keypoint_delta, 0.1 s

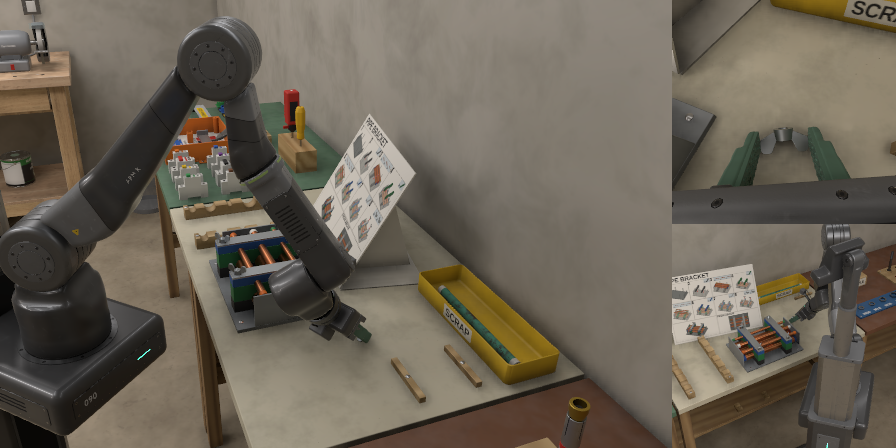R 46 707 963, 45 74 50, 74 0 -67, 47. Base. Camera 724, 1 45 89, 100 -2 0

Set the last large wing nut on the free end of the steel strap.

R501495500507501493492501507 B500500500
